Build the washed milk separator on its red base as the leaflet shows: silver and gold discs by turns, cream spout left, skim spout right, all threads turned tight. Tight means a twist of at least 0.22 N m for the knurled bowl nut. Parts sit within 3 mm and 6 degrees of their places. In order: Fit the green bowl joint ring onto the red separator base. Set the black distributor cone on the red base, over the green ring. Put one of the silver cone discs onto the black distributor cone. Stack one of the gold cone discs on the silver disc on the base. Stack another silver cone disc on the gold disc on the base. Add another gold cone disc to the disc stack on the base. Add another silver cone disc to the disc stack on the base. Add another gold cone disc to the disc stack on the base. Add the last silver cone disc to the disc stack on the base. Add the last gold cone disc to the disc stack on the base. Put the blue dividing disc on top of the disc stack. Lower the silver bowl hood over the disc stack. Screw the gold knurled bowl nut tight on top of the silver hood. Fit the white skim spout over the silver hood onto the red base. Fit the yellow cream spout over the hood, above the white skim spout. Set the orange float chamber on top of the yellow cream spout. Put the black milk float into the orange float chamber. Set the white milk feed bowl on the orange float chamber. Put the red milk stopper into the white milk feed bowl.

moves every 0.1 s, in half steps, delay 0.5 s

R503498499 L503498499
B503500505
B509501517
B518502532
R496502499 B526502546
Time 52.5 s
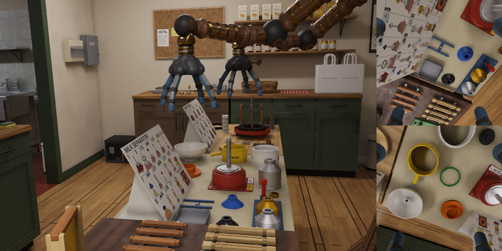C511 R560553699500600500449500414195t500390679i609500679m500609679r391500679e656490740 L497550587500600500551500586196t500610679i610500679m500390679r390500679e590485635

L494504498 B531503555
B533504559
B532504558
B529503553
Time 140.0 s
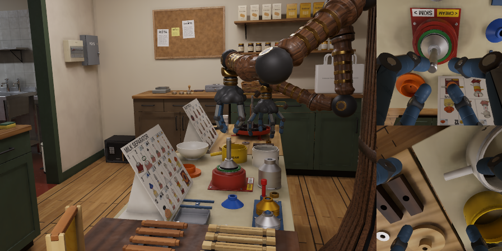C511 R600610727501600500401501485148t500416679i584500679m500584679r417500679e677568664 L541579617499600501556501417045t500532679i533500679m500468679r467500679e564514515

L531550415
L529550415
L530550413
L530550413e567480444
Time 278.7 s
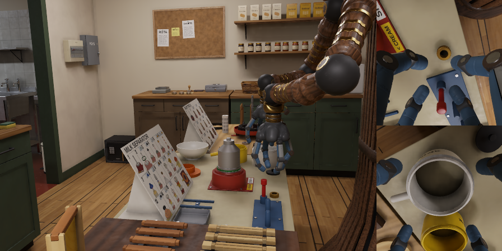C511 R592611693500600500401500485147t500417679i583500679m500584679r417500679e667534765 L578618587499600500596501527055t500538679i537500679m500463679r463500679e601524488

hold
L502516501500498500500t500498500i497500500m500502500r503500500
L504536501t500496500i496500500m500504500r505500500
L504550501t500496500i496500500
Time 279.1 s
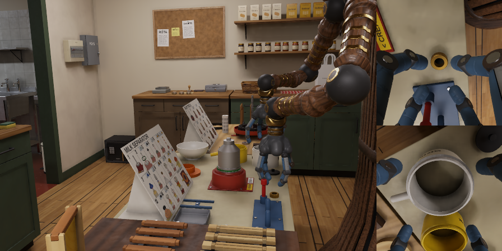C511 R592611693500600500401500485147t500417679i583500679m500584679r417500679e667535765 L579627586500600500592500540055t500538679i537500679m500463679r463500679e605528489

L503552499t500495498i492500497m500508497r508500497
L503542499t500499500i499500500m500501500r501500500
L502526501t500496498i493500497m500507497r507500497
L502512501t500491496i486500494m500513494r514500494
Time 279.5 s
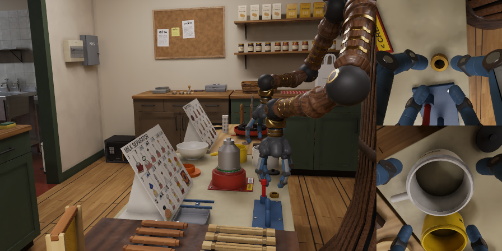C511 R592611693500600500401500485147t500417679i583500679m500584679r417500679e667535765 L579631586500600500591500541052t500536679i535500679m500464679r465500679e605530490

Lt500501500i500500501m499500500r500501500
L503500499502500501500t500504503i507500504m500493504r492500504
Lt500506504i509500504m500490505r490500504
Lm500495502r494500502
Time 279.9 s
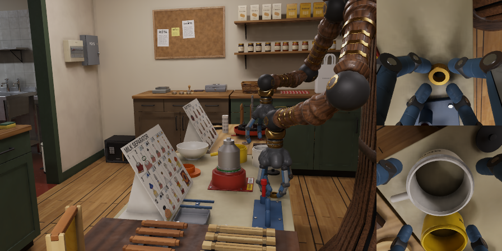C511 R592611693500600500401500485147t500417679i583500679m500584679r417500679e667535765 L580640586500600500591500541043t500532678i530500678m500469677r470500678e606533493

Lt500499501i499500501m500501501r501500501
Lt500493500i491500500m500508500r509500500
Lt500488500i488500500m500512500r512500500
Lt500496498i494500497m500506497r505500497
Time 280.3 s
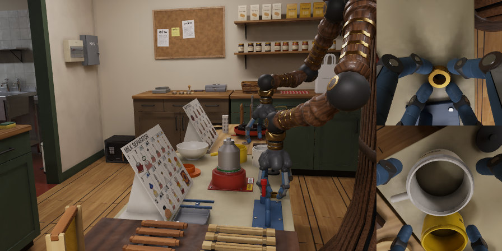C511 R592611693500600500401500485147t500417679i583500679m500584679r417500679e667535765 L580641586500600500591500541043t500531678i530500678m500469678r469500678e607533492

Lt500492495i487500493m500513493r512500493
Lt500486491i479500487m500520487r520500487
Li479500488m500520489r521500489
Lt500486493
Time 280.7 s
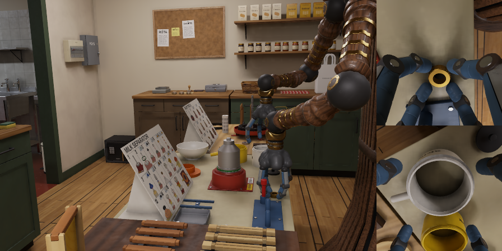C511 R592611693500600500401500485147t500417679i583500679m500584679r417500679e667535765 L580640586500600500591500540032t500526679i525500679m500474679r474500679e607533492

hold
Li480501489m501519490
L500498500
hold
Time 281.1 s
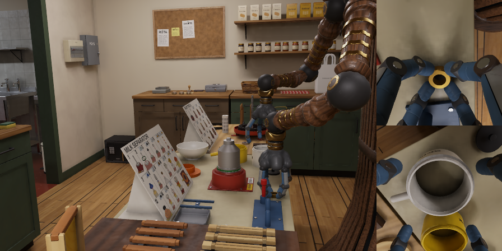C511 R592611693500600500401500485147t500417679i583500679m500584679r417500679e667535765 L580641586500600500591500541029t500524677i523500677m500476677r476500677e607533492

hold
hold
L503496499
L503492499
L502486501
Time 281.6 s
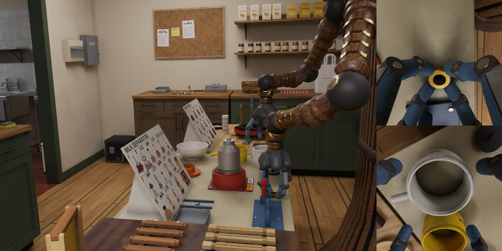C511 R592611693500600500401500485147t500417679i583500679m500584679r417500679e667535765 L579641586500600500591500541028t500524677i523500677m500476677r476500677e607533492

L502468501500494500500
L502448501500488500500
L499422502500484500500
L494402506500480500500e501490492
L484396515498476499500e492498504
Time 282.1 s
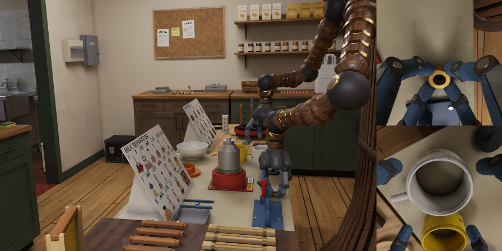C511 R592611693500600500401500485147t500417679i583500679m500584679r417500679e667535765 L580639586500600500591500540028t500524677i523500677m500476677r476500677e607532492

L473400528498476499500e484512520
L460408541498476499500e475526540
L450418550498476499500e464534557
L442430560500476500500e454538573
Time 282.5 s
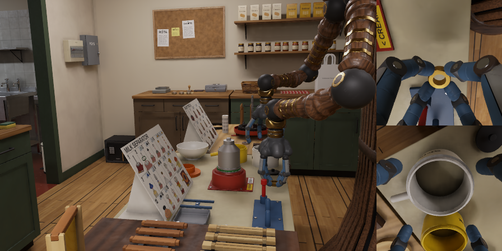C511 R592611693500600500401500485147t500417679i583500679m500584679r417500679e667535765 L579623587500600501586500551028t500524677i523500677m500476677r476500677e609530489

L435440568500476500500e448538583
L432448571499476502500e442532590
L432452571499476502500i480502489e439522591
L430454570499474502500e437512590
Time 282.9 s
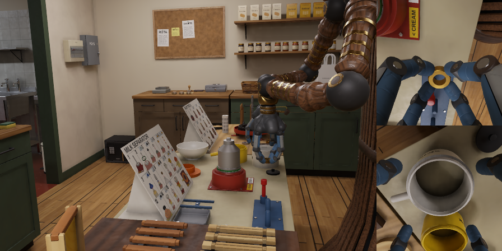C511 R592611693500600500401500485147t500417679i583500679m500584679r417500679e667534765 L572605593500600500577500564028t500524677i523500677m500476677r476500677e606532493

L432454569499476502500e423486576
L440464561499480502500e409456550
L450478550501484503500e414444531
L468504531501486503500e453466517
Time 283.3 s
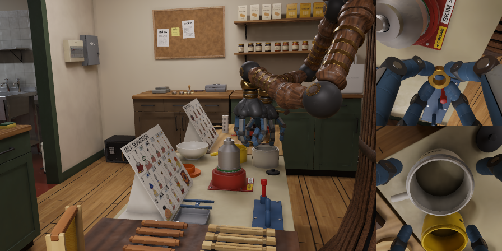C511 R592611693500600500401500485147t500417679i583500679m500584679r417500679e667534765 L557592607500600500564500577028t500524677i523500677m500476677r476500677e596540509

L484522513502490501500e490494509
L497518503
L502506501501498503500
L503500499
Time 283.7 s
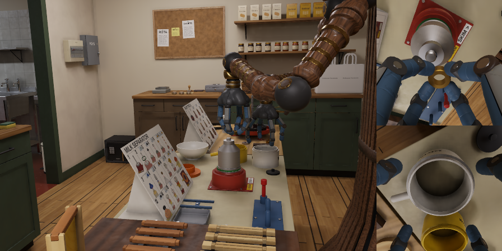C511 R592612693500600500401500485147t500417679i583500679m500584679r417500679e667534765 L541584622501600499549501587028t500524678i524500677m500476677r476500677e574534526

L503500499502500501500
hold
hold
L503502499
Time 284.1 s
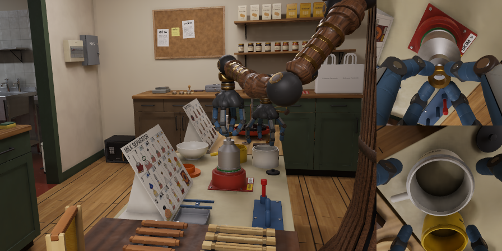C511 R593611693500600500401500485147t500417679i583500679m500584679r417500679e667534765 L539587624501600499544500590028t500524678i524500677m500476677r476500677e573533528

L503508499
L503510499
L501510498
L501508498
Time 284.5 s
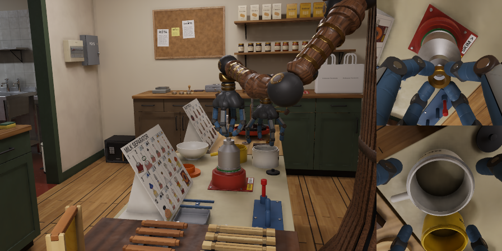C511 R592611693500600500401500485147t500417679i583500679m500584679r417500679e667534765 L539587624500600500544500590028t500524678i524500677m500476677r476500677e574534528

L503508499
L503504499
hold
hold
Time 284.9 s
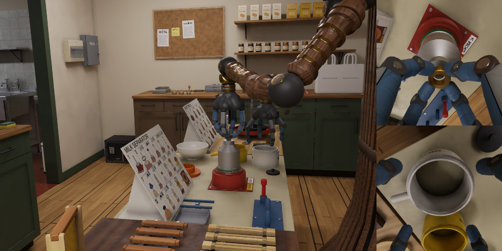C511 R592611693500600500401500485147t500417679i583500679m500584679r417500679e667534765 L539589624500600500544500590028t500524678i524500677m500476677r476500677e574534528

L503502499500546500500t500483491i476502486m500522488r524500486e474470490
L503502499500592500500t500482490i475502485m500523487r525501485
L503502499500606500500m501524487e447434483
L503500499501608498500
L503500499501608498500i475503486r526500485e454434492
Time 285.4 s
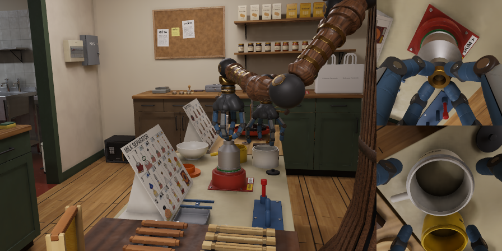C511 R592611693500600500401500485147t500417679i583500679m500584679r417500679e667534765 L539590624500600500544500590028t500524677i524500677m500476677r476500677e575535528

L503500499501608498500
L503500499501606498500e460436500
L503500499500602500500
L503502499500602500500
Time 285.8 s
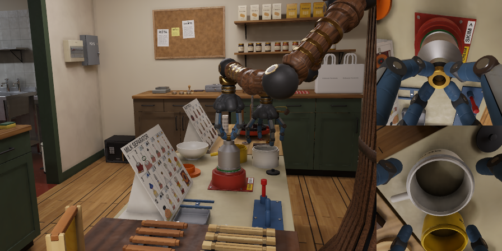C511 R592611693500600500401500485147t500417679i583500679m500584679r417500679e667535765 L539590624500600500589500546028t500523677i523500677m500476677r476500677e565522524

L503500499499602497500e467444509
L503500499499602497500
L503502499501602498500e472448513
L503500499500602500500
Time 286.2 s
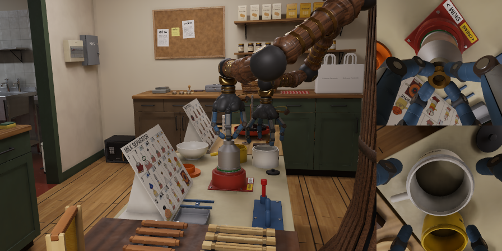C511 R592611693500600500401500485147t500417679i583500679m500584679r417500679e667534765 L539590624500600500594500467028t500523677i523500677m500476677r476500677e556508523

L503500499500600500500e475450516
L503502499501600498500
L503500499501602498500
L503500499500602500500e481452518
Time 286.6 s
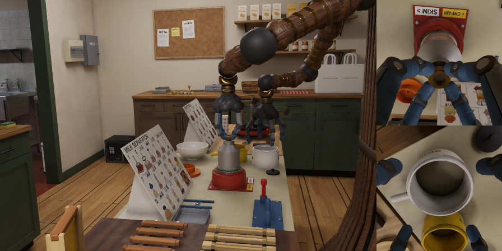C511 R592611693500600500401500485147t500417679i583500679m500584679r417500679e667534765 L539590624501600499544499410028t500523677i523500677m500476677r476500677e550496524

L503502499500598500500
L503502499500596500500
L503500499500598500500
L503500499499598497500e485458524
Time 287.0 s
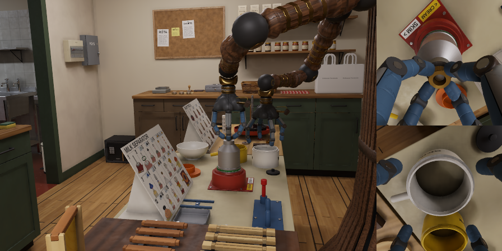C511 R592611693500600500401500485147t500417679i583500679m500584679r417500679e667534765 L539590624500600499469499405028t500524677i523500677m500476677r476501677e545485527

L503502499499596497500
L503502499500596500500
L503500499500598500500e491468520
L503502499501598498500
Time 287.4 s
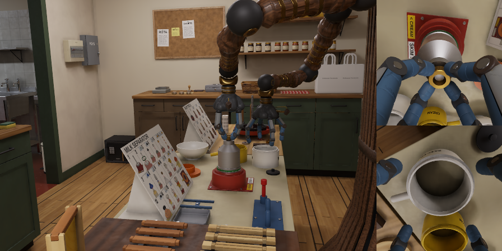C511 R592611693500600500401500485147t500417679i583500679m500584679r417500679e667534765 L539590624499600499412499453028t500524677i523500677m500476677r476501677e542476530

L503502499501596498500e492472521
L503500499500596500500
L503502499500574500500
L503502499500536500500
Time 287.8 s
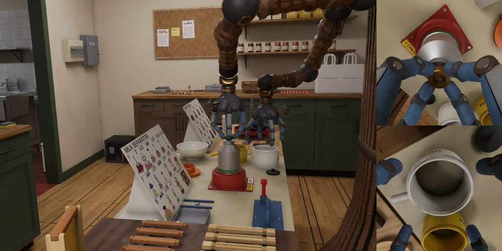C511 R592611693500600500401500485147t500417679i583500679m500584679r417500679e667534765 L539591624499600499403500525028t500524677i523500677m500476677r476500677e539468535

Li475504485r525500486
hold
hold
L503502499501496498500t500491495i487502493m500512494r513500493e499500502
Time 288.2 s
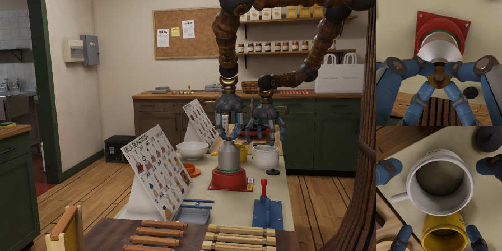C511 R592611693500600500401500485147t500417679i583500679m500584679r417500679e667534765 L539591624499600499444500583028t500524677i523500678m500476677r476500677e538461539

L503502499501494498500t500499500i500499500m500501500r501500500
L503502499500488500500t500501500i501500500m500499500r499500500
L503502499500478500500t500501500i501500500m500499500r499500500
L503502499500448500500t500502499i501500499m499499499r498501499
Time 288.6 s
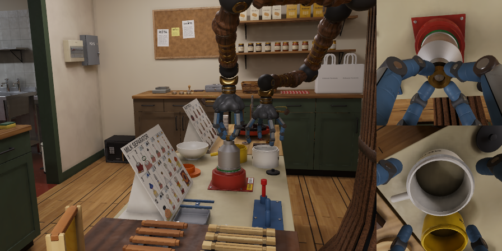C511 R592611693500600500401500485147t500417679i583500679m500584679r417500679e667534765 L539591624499600499451500587028t500524677i523501678m500476677r476500677e538461539

L503500499499418502500t500502500i501500500m499498500r497501500
L503500499499404502500t500502500i502499500m499498500e505530485
L503498499499402502500r499500500
L501498498499402502500t500501500i502499500m500499500r499500500
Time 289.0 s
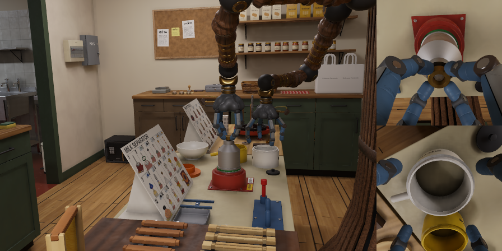C511 R592611693500600500401500485147t500417679i583500679m500584679r417500679e667534765 L539591624500600499446500584032t500525678i526501678m501474678r475500678e538461539

L501500498500404500500t500502500i502500500m500498500r498500501e510540484
L503500499502404501500t500502501m500498501
L503500499499404502500t500502501i502500501m500498501r498500501
L503500499499404502500m500498501e510538489
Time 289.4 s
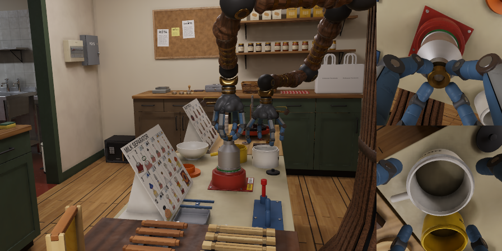C511 R592611693500600500401500485147t500417679i583500679m500584679r417500679e668534765 L539591624500600499411500546036t500527678i527501678m500473678r472501677e539466536

L503500499499402502500t500501500
L503498499500400500500r499500501
L503498499500398500500e516544487
L501500498499398502500
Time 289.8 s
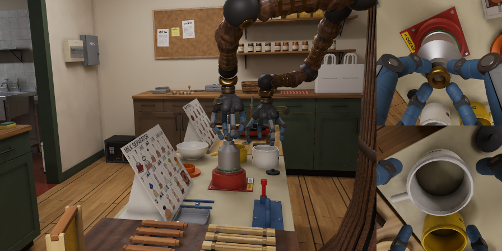C511 R592611693500600500401500485147t500417679i583500679m500584679r417500679e668534765 L539591624500600499406500465040t500530678i530500678m500470678r471500678e542477530

L502500501499400502500
L503500499499400502500e521548490
L503498499499400502500
L501500498499400502500e524550492
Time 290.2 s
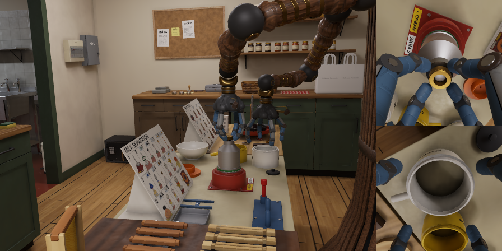C511 R592611693500600500401500485147t500417679i583500679m500584679r417500679e667534765 L539591624501600499447499415042t500531679i531500679m500469679r470500679e544484528

L501500498500398500500
L503500499501398503500e527552495
L504500499499400502500
L503498499499400502500
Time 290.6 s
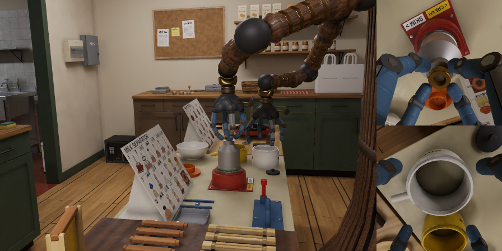C511 R592611693500600500401500485147t500417679i583500679m500584679r417500679e667534765 L539591624501600499531498405043t500531679i531500679m500469679r469500679e550497524

L503500499499398502500e535558502
L503500499499396502500
L501500498499394502500e539560510
L503500499499394502500
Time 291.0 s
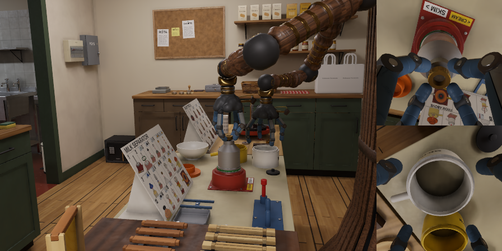C511 R592611693500600500401500485147t500417679i583500679m500584679r417500679e667534765 L539591624501600499589499454043t500531679i531500679m500469679r469500679e556509523

L503498499499396502500e544560518
L503500499499396502500
L503500499499394502500e547560528
L502500501499394502500
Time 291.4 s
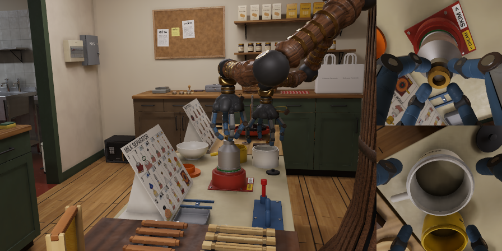C511 R592611693500600500401500485147t500417679i583500679m500584679r417500679e667534765 L539591624501600500598499521043t500531679i531500679m500469679r469500679e563519523

L502498501499422504500e533540525
L503500499499466502500
hold
hold
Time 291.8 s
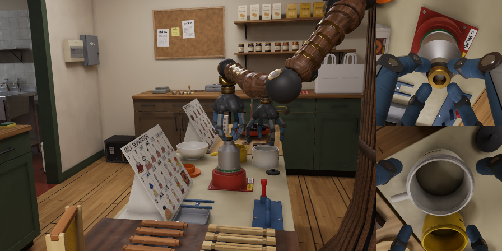C511 R592611693500600500401500485147t500417679i583500679m500584679r417500679e667534765 L539591624501600500543499590043t500531679i531500679m500469679r469500679e576536528

Li499500500m500501500r501500500
L503498499499502502500t500494500i494500500m500506500r507500500
L503498499499504502500t500489500i489500500m500511500r511500500
L503500499500508500500t500497499i495500498m500505498r505500498
